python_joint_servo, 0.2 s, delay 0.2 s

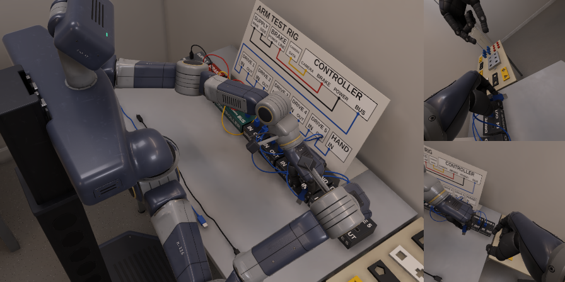R joints 92 81 -46 86 100 -98 1, 385 -464 312, 1 34 -94, 100 1 1, 15, tips 15 25 124, 15 68 125, 7 43 74, -10 41 66, -22 39 60. L joints -29 82 -64 48 71 -58 -9, 431 -348 196, 6 -14 -99, -16 98 -15, 2, tips 16 -34 124, 16 -59 125, 7 -45 63, -10 -42 56, -22 -42 51. Torso joints 537. Base. Camera -115 -774 1117, 35 57 -74, 85 -53 0
right.servo_j([1.609, 1.408, -0.795, 1.503, 1.737, -1.706, 0.021])
right.gripper.move(0.015)
right.move_thumb(0.015, 0.025, 0.124)
right.move_index(0.015, 0.068, 0.125)
right.move_middle(0.007, 0.043, 0.074)
right.move_ring(-0.010, 0.041, 0.066)
right.move_little(-0.022, 0.039, 0.060)
left.servo_j([-0.514, 1.432, -1.113, 0.843, 1.237, -1.013, -0.160])
left.gripper.move(0.002)
left.move_thumb(0.016, -0.034, 0.124)
left.move_index(0.016, -0.059, 0.125)
left.move_middle(0.007, -0.045, 0.063)
left.move_ring(-0.010, -0.042, 0.056)
left.move_little(-0.022, -0.042, 0.051)
torso.move(0.537)
base.move(0.000, 0.000, 0.000)

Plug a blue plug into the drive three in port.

right.move_ring(-0.010, 0.040, 0.065)
right.move_little(-0.021, 0.039, 0.060)
left.servo_j([-0.460, 1.439, -1.190, 0.833, 1.121, -0.888, -0.324])
left.gripper.move(0.000)
left.move_thumb(0.019, -0.064, 0.111)
left.move_index(0.022, -0.031, 0.112)
left.move_ring(-0.010, -0.042, 0.057)
left.move_little(-0.021, -0.041, 0.052)
